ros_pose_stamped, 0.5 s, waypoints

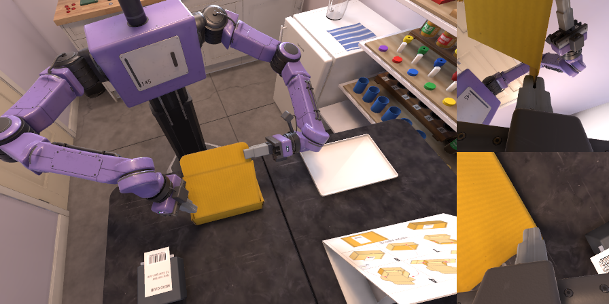R 596 -91 160, 26 30 -92, 84 -54 6, 0. L 536 130 209, -23 -97 0, 72 -17 68, 2. Base. Camera 819 -32 760, -49 17 -85, 44 89 -7
right_pose: {position: {x: 0.5962, y: -0.0906, z: 0.1601}, orientation: {x: -0.858, y: -0.472, z: -0.190, w: 0.069}}
right_gripper: {position: 0.0000}
left_pose: {position: {x: 0.5361, y: 0.1297, z: 0.2094}, orientation: {x: 0.675, y: 0.208, z: -0.358, w: 0.611}}
left_gripper: {position: 0.0018}
base: {forward: 0.0000, left: 0.0000, turn_left: 0.000}

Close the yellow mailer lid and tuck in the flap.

right_pose: {position: {x: 0.6468, y: -0.0066, z: 0.0849}, orientation: {x: -0.767, y: -0.604, z: -0.169, w: 0.137}}
left_pose: {position: {x: 0.5367, y: 0.1303, z: 0.2081}, orientation: {x: 0.676, y: 0.209, z: -0.358, w: 0.610}}
left_gripper: {position: 0.0000}
base: {forward: 0.0001, left: 0.0000, turn_left: 0.000}
